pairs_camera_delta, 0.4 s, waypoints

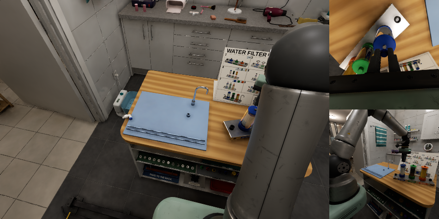R 403 -25 683, 0 64 77, -84 -41 34, 14. Base. Camera 712, 0 -64 -77

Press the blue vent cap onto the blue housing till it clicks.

position x=+0 y=+7 z=+7 rotation rx=+0.0 ry=+0.1 rz=-0.2 grip=-14 | base forward=+0 left=+0 turn_left=+0.0
